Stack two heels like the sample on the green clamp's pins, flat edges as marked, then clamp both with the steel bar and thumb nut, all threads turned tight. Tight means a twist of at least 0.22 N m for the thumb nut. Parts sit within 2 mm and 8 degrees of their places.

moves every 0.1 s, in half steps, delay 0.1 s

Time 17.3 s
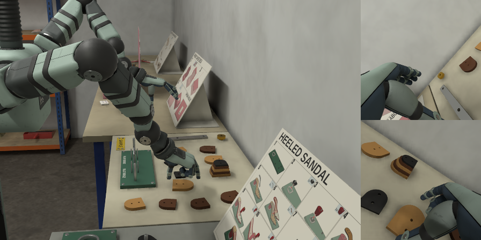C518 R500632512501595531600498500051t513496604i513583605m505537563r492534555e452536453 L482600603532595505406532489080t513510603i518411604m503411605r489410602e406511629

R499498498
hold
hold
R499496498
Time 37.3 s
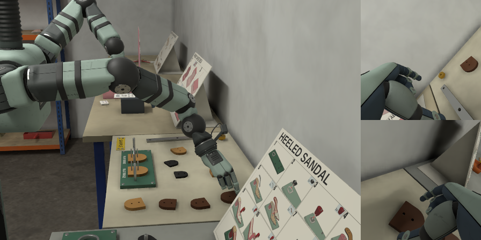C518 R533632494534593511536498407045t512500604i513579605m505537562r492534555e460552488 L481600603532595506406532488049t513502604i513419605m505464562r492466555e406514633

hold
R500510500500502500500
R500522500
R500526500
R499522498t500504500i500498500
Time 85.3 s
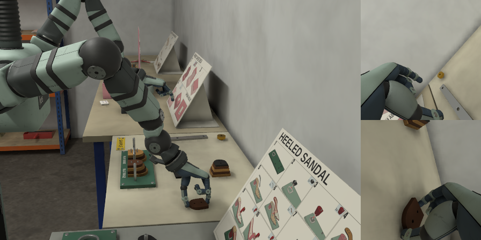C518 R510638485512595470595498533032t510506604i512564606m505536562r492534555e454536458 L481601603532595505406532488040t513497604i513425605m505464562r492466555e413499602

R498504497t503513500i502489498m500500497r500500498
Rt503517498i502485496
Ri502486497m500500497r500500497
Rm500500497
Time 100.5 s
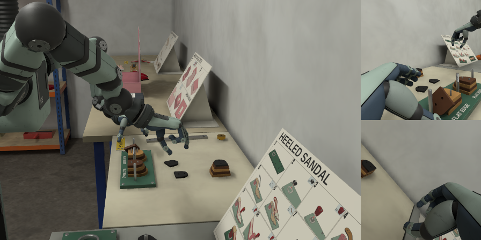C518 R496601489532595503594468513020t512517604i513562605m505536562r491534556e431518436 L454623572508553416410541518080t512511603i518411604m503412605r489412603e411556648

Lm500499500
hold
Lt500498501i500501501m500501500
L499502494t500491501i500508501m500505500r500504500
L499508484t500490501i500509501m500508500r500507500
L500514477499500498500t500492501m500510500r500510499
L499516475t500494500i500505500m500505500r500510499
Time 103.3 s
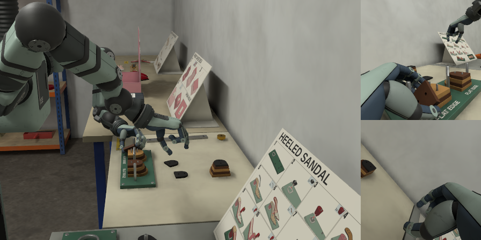C518 R496601489532595503594468513020t512517604i513562605m505536562r491534556e431518436 L455630561509553415411542517042t513490605i517435605m503434605r490437602e419566642

Lt501480496i500512497m500507498r500503499
Li500512498
hold
Lt500480496m500506499
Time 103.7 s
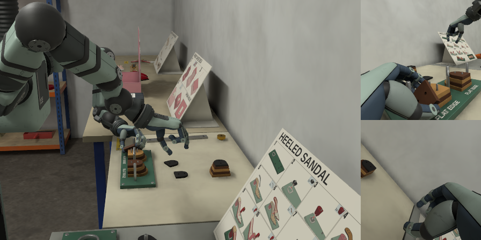C518 R496601489532595503594468513020t512517604i513562605m505536562r491534556e431518436 L455630561509553415411542517040t513488604i518436605m503435605r490437602e419566642

hold
hold
L498480497503502501500
L500464493506506501500
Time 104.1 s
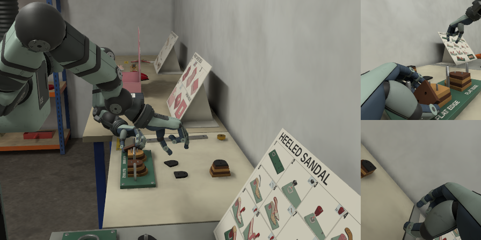C518 R496601489532595503594468513020t512517604i513562605m505536562r491534556e431518436 L455630561509553416411542517040t513488604i518436605m503435605r490437602e419566642

L502462487514518501500
L504468483526528500500
L506476482536538497500
L506482482539542495500
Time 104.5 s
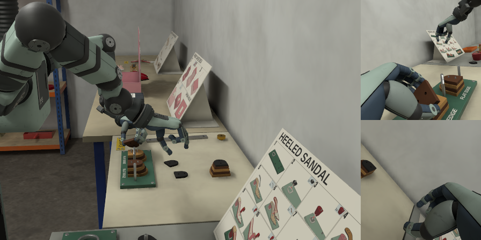C518 R496601489532595503594468513020t512517604i513562605m505536562r491534556e431518436 L455623558496564423415538536040t513488604i518436605m503435605r490437602e421552641

L504488483542544493500
L502490485542544488500
L502492485540544485500
L501494486538544481500
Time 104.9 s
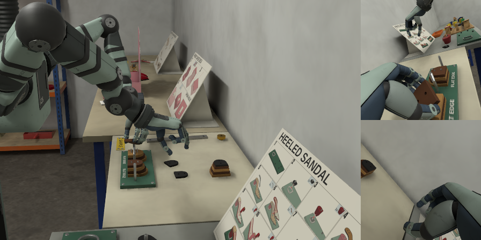C518 R496601489532595503594468513020t512517604i513562605m505536562r491534556e431518436 L456621556481585450435527571040t513488604i518436605m503435605r490437602e427533628

L499496487537544480500
L497498488535544476500
L495500489533542473500
L495502489528540473500
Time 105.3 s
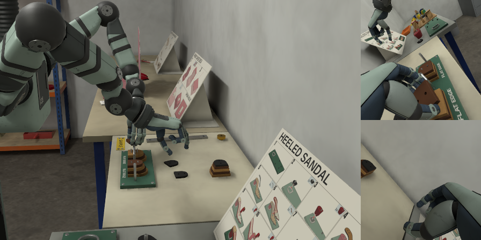C518 R496601489532595503594468513020t512517604i513562605m505536562r491534556e431518436 L456622555485597481466513593040t513488604i518436605m503435605r490437602e430521612

L496506493520532479500t499480496
L497510495512520485500
L497508499507510493500
hold
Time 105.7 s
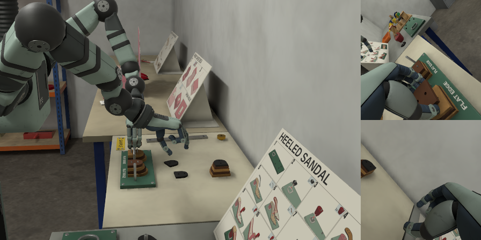C518 R496601488532595503594468513020t512517604i513562605m505536562r491534556e431518436 L456623553496600496487503599040t512488604i518436605m503435605r490437602e431516601

hold
hold
L497504502498498501500
L497510502497496502500
L497512502498496501500
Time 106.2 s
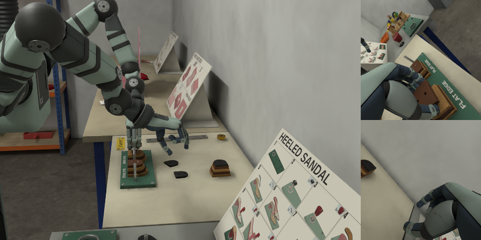C518 R496601488532595503594468513020t512517604i513562605m505536562r491534556e431518436 L456624554496600496487503599040t512488604i518436605m503435605r490437602e431516600

L498512501
L497514499
L497514499
L497514502
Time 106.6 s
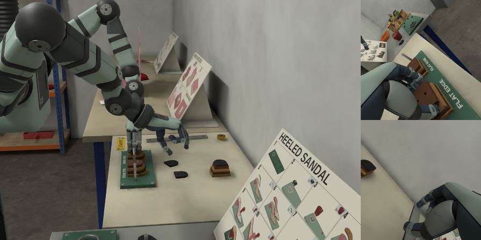C518 R496601489532595503594468513020t512517604i513562605m505536562r491534556e431518436 L456627554495600496486503599040t512488604i518436605m503435605r490437602e433519601

L498514501
L497512499
hold
hold
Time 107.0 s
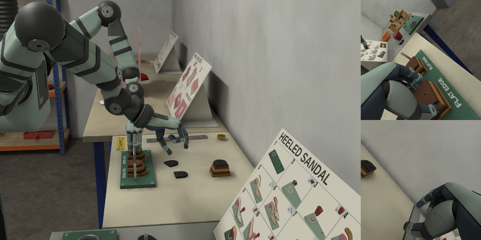C518 R496601489532595503594467513020t512517604i513562605m505536562r491534556e431518436 L456628554496600494485505599040t512488604i518436605m503435605r490437602e434520601

L496508500505500504500
L496508500507498503500
hold
hold
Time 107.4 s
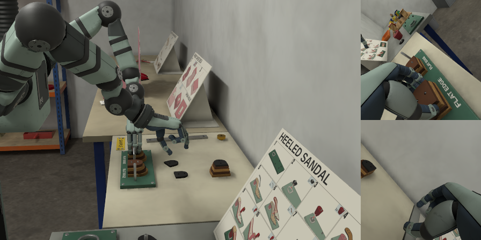C518 R496601489532595503594468513020t513517604i513562605m505536562r491534556e431518436 L456629554496600495484504599040t512487604i518435606m503435606r490436602e434520601

L496508500503500505500
L497508502501500506500
hold
hold
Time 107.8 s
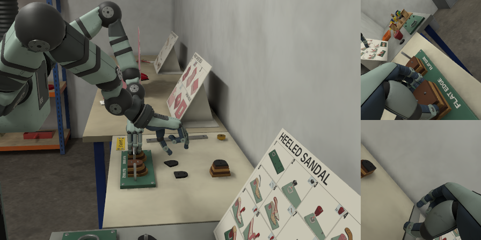C518 R496601489532595503594468513020t512517604i513562605m505536562r491534556e431518436 L456629554494600494484505599040t511487604i518435606m503435606r490436602e434521602

L496504500t501486498i499509498m500505499r501502500
Lt500495500i500503500m500502500r500501500
Lt500501500i500499500m500499500r500499500
hold
Lt500501500m500499500r500499500
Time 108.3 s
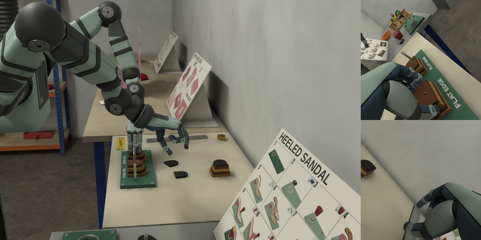C518 R496601489532595503594468513020t512517604i513562605m505536562r491534556e431518436 L456629554494600494484505599041t511488604i518434606m503434606r490435602e434521602

L496500500t500501500i500499500m500498500r500499500
L496480500t500503500i500497500m500496500r500497500
L497456499t500506500i500493500m500493500r500492500
L496442500t501505500
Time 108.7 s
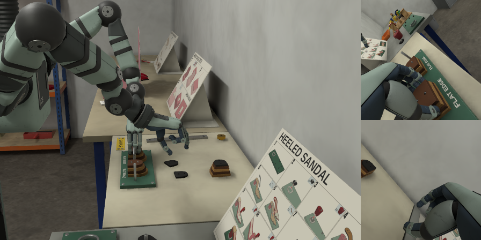C518 R496601489532595503594468513020t512517604i513562605m505536562r491534556e431518436 L456627554493600495484504599045t511490604i518432606m503432606r490433602e433519602

L496446500t501503500i500497500m500497500r500496500
L498470501r500499500
L498490501
hold
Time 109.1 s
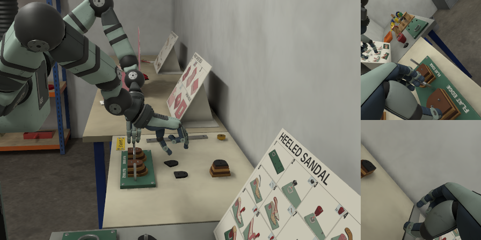C518 R496601488532595503594467513020t512517604i513562605m505536562r491534556e431518436 L456617554493600496484503599055t512494604i518427606m503427606r490427602e427512602

hold
hold
Lt500501500i499498500m500505498r500501500
Lt500506500i498493500m500519491r500514497
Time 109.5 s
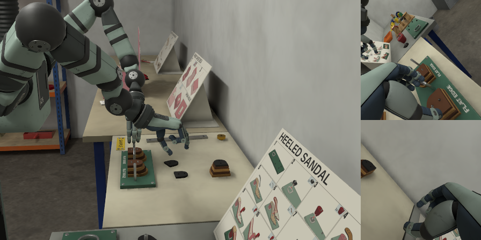C518 R496601489532595503594468513020t512517604i513562605m505536562r491534556e431518436 L456617554493600496484503599055t512495604i518427606m503427606r490427602e427512602

Lt500512500i496487499m501530476r501533482
Lt500514499i496488499m502530466r502536465
Lt501510498i497491498m502518467r502525461
Lm501507480r501509473
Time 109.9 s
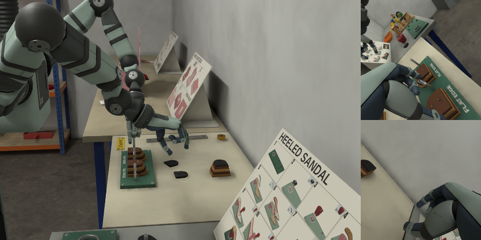C518 R496601489532595503594468513020t512517604i513562605m505536562r491534556e431518436 L456617554493600496484503599057t512505605i514415605m504457583r490458585e427512602

Lt500502499
Lm500500497r500500495
Lr500499497
hold
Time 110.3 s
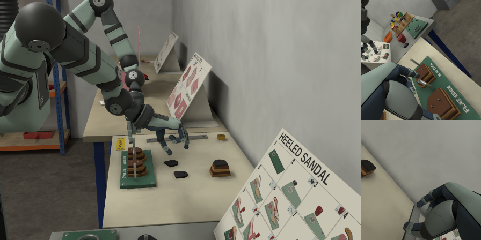C518 R496601489532595503594468513020t512517604i513562605m505536562r491534556e431518436 L456617554493600496484503599060t513510603i513411604m505463563r491467557e427512602

Lt500499501
L514506501500494500500t500491500i499504501r500500499
L537520499501486497500t500488496i499507502
L561536496502476496500t500486490i500509497
L583550494504468495500t500492492i500509492
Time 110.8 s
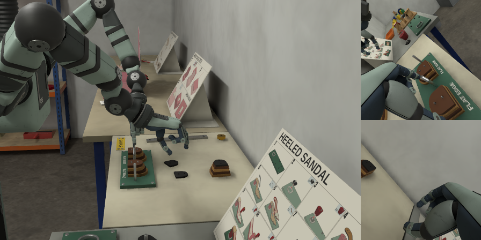C518 R496601489532595503594467513020t512517604i513562605m505536562r491534556e431518436 L460619554494600496479503598050t512502603i512416605m505463562r491466556e429514601

L597556494504462495500t500497495i500508489
L599556493505462492500t500498496i500502494
L583546494505468492500t500498497i500503494
L561534496504474495500t500495498i500502501
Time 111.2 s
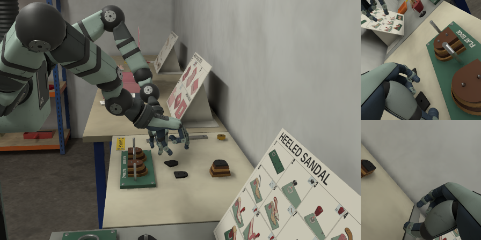C518 R496601489532595503594468513020t512517604i513562605m505536562r491534556e431518436 L480631552498600498455501589036t513494595i512427597m505463562r491466555e438526597

L536520497501484497500t500499499i500501498
Li500500499
L501500502i500501497
L499498503502500499500
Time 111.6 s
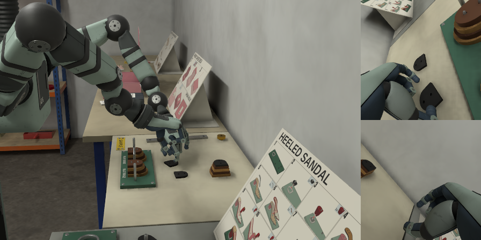C518 R496601488532595503594468513020t512517604i513562605m505536562r491534556e431518436 L489636551500600499445501583033t513492592i512429595m505463562r491466555e441532594

Li500500499
hold
L496506500
L494518501500502500500
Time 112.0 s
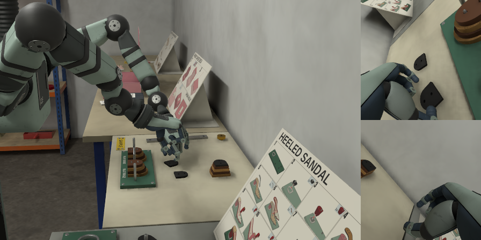C518 R496601488532595503594468513020t512517604i513562605m505536562r491534556e431518436 L489636551500600500445500583033t513492592i512429593m505463562r491466555e441532594

L496524500
L497524499i500501500
L497520499t500496498i500504498
L497512502t501495498i501505498
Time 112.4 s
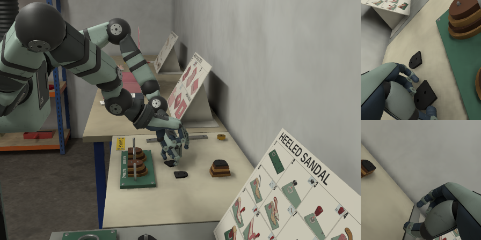C518 R496601489532595503594468513020t512517604i513562605m505536562r491534556e431518436 L489641551500600500445500584033t513492592i512429593m505463562r491466555e442535593

L497508502
L498506501t501496500i501505500
Lt501496500i501505500
hold
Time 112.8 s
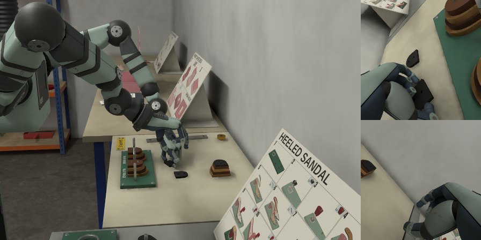C518 R496601489532595503594467513020t512517604i513562605m505536562r491534556e431518436 L488642551500600500445500584026t513487590i513434591m505463562r491466555e443536593

hold
Li500504500m500500499r500500499
Lt501492499i501508498m500500497r500500497
Lt500489498i501511497
Lm500500497
Lt501488498i502511497m500500497r500500498
Lr500500498
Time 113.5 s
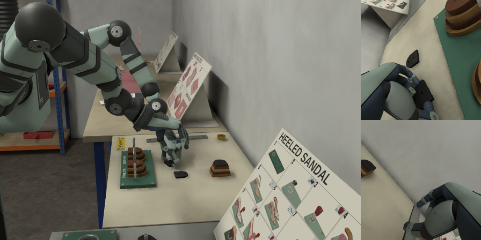C518 R496601488532595503594468513020t512517604i513562605m505536562r491534556e431518436 L489642551500600500445500584022t513486590i514438591m505463559r491466553e443536593

Lm500500497r500500498
L497500502
L488482503500504500500m500500498r500499498
L476462503500508500500i501512496m500500498
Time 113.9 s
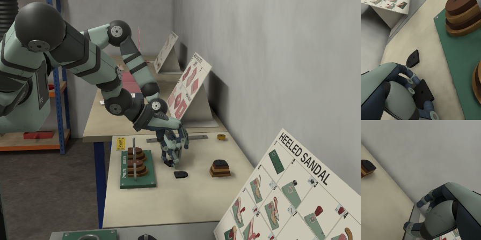C518 R496601489532595503594468513020t512517604i513562605m505536562r491534556e431518436 L489642551500600500445500584022t513485590i514438591m505463556r491466551e443536593

L451444504500516500500
L424440507500526500500m500500498r500499498
L406440508500534500500
L400444510500536500500e459438521
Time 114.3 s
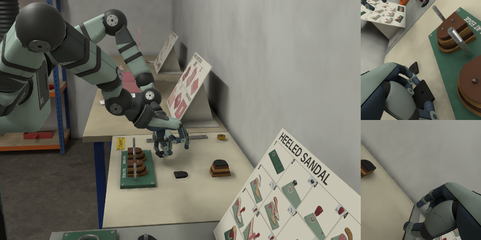C518 R496601488532595503594468513020t512517604i513562605m505536562r491534556e431518436 L479632552500600500456500590022t514485591i514438591m505463554r491465549e438525595

L404456508500534500500e462450519
L415472507500530500500
L443502507501522502500
L473524502
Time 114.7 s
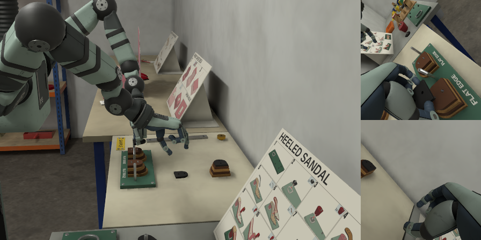C518 R496601489532595503594468513020t512517604i513562605m505536562r491534556e431518436 L459623554501600500479500598022t514485591i514438591m505463553r491464547e430514598

L491522501500504500500
hold
L497500502500500500500
hold
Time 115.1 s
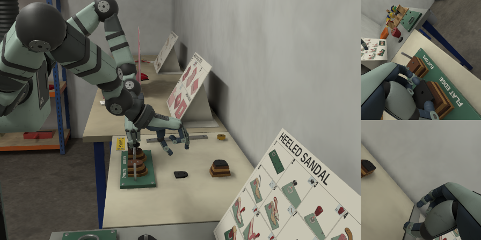C518 R496601489532595503594468513020t512517604i513562605m505536562r491534556e431518436 L456626554501600500484500599022t514485591i514438591m505463553r491464547e431516598

hold
hold
L502502499502500503500
L502506499504502507500
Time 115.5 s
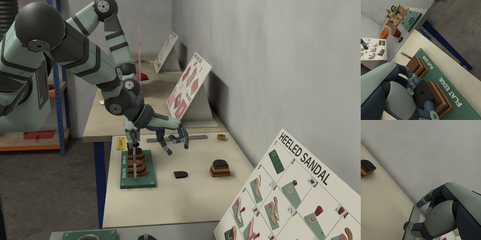C518 R496601489532595503594468513020t512517604i513562605m505536562r491534556e431518436 L456626554501600500484500599022t514485591i514438591m505463553r491464547e431516599

L500508500504502507500
L498510501
L497512499
L498510501
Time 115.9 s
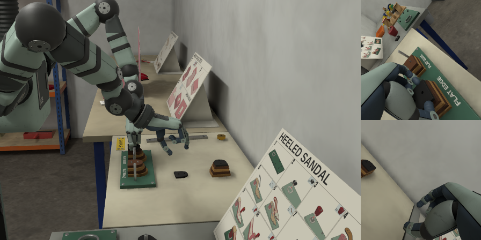C518 R496601488532595503594468513020t512517604i513562605m505536562r491534556e431518436 L456628554496600503485497599022t514485591i514438591m505463553r491464547e433517597

L498506501
hold
hold
hold
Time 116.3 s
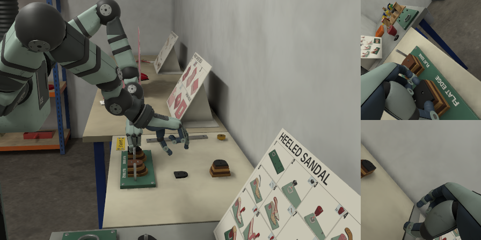C518 R496601488532595503594468513020t512517604i513562605m505536562r491534556e431518436 L456630554497600503485497599022t514485591i514438591m505463553r491464547e434519597

Lt500494499i501506499
L497498502t500501500i500501500
Li500499500
Lt500501500
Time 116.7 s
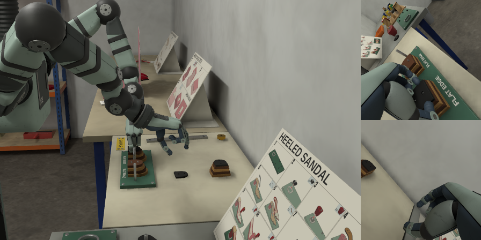C518 R496601488532595503594468513020t512517604i513562605m505536562r491534556e431518436 L456630554497600503485497599023t513486591i514437592m505463553r491464547e433518597

Lt500501500i500499500
L498494501
L498474501t499504500i499497500
L502450499498500497500t499507501i499492501m500500503r500501503
L519440488494500487500t499505501i499493501m500500505r500502505
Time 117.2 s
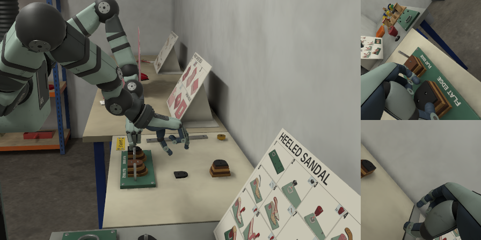C518 R496601489532595503594468513020t512517604i513562605m505536562r491534556e431518436 L456626554497600503484497599027t513489591i513434592m505463553r491464547e432517597

L538450474489500479500i500496501m500500507r500502505
L563488461488498472500r500501505
L581528452487498471500m500500504
L590550447491498482500
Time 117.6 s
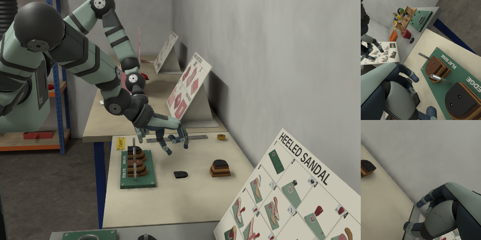C518 R495601489532595503594467513020t512517604i513562605m505536562r491534556e431518436 L467620547513599495484507599034t512493592i513429593m505463560r491467554e430513597

L591554446498498497500r500500501
L589552446503498512500m500500501
L582548447507498524500
L566536459510496524500
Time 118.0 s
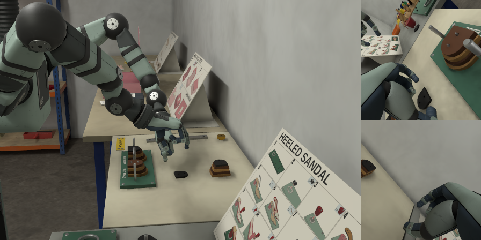C518 R496601488532595503594468513020t512517604i513562605m505536562r491534556e431518436 L487632536511599495483507598034t512493592i513429593m505463562r491467555e441530589

L546524472509496518500
L523512488
L506504499501500502500
hold
